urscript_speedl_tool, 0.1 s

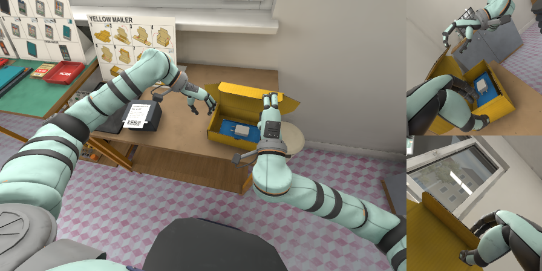R 149 339 289, 14 44 89, 10 -90 43, 36, tips 12 18 104, 18 66 104, 4 66 105. L -27 419 347, 14 98 -12, -98 15 12, 33, tips 13 -17 104, 18 -61 105, 3 -64 105. Base. Head 14 45. Camera 1243, -5 86 51, 100 6 0

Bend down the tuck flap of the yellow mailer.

speedl(in_tool([-0.104, -0.021, -0.028, 0.67, 0.17, -0.04]), a=5) # right
rq_move(155) # right
set_thumb([0.000, 0.000, 0.000]) # right
set_index([0.000, 0.000, 0.000]) # right
set_middle([0.006, -0.011, -0.003]) # right
speedl(in_tool([-0.021, 0.031, -0.030, 0.28, 0.24, -0.62]), a=5) # left
rq_move(153) # left
set_thumb([0.000, 0.000, 0.000]) # left
set_index([0.000, 0.000, 0.000]) # left
set_middle([0.000, 0.000, 0.000]) # left
set_base([0.000, 0.000, 0.00])
set_head([0.00, 0.00])
